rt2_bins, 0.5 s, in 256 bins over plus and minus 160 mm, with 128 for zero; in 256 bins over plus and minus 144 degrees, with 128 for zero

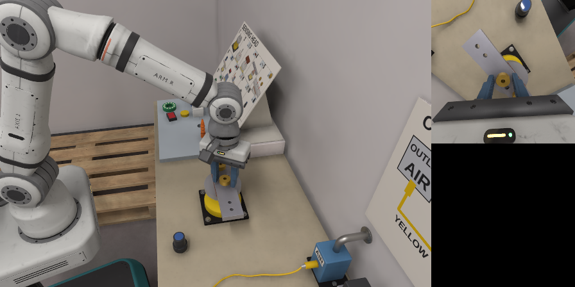R 507 -202 120, 0 0 -100, -68 73 0, 37. Camera 267 -688 673, 32 71 -63, 91 -42 -2

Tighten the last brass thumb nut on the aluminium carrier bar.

0 128 128 128 128 128 182 168
